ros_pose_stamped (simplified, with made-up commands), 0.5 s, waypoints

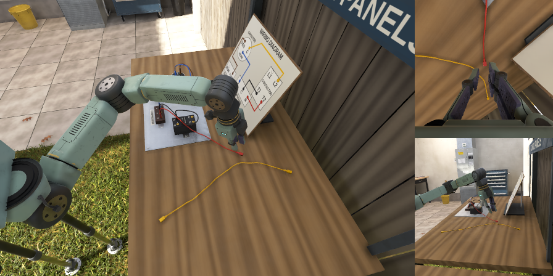R 807 -11 938, 27 -1 -96, 79 57 22, 19. Base. Camera 541 -372 1522, 25 57 -79, 91 -41 -1
pose: {position: {x: 0.8071, y: -0.0108, z: 0.9382}, orientation: {x: 0.462, y: 0.876, z: 0.059, w: 0.124}}
gripper: {position: 0.0195}
base: {forward: 0.0000, left: 0.0000, turn_left: 0.000}

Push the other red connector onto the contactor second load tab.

pose: {position: {x: 0.8273, y: -0.0034, z: 0.8699}, orientation: {x: 0.405, y: 0.914, z: 0.000, w: 0.000}}
gripper: {position: 0.0268}
base: {forward: 0.0000, left: 0.0001, turn_left: 0.000}
